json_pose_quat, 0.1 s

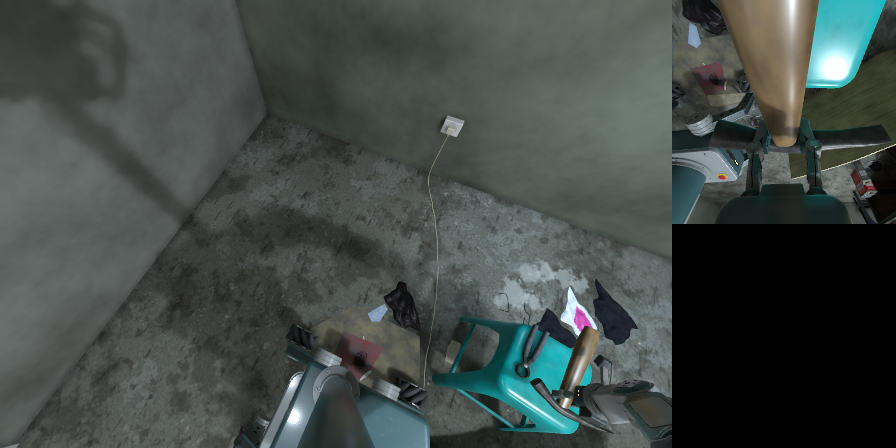R 473 365 149, -1 -8 -100, 100 -8 0, 26. Base. Head 115 65. Camera -83 213 980, -18 38 -91, 91 42 0
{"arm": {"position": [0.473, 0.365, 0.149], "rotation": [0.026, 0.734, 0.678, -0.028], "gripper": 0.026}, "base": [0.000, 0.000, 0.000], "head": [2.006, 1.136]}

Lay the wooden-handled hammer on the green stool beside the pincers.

{"arm": {"position": [0.507, 0.369, 0.109], "rotation": [-0.014, 0.746, 0.665, 0.020], "gripper": 0.000}}
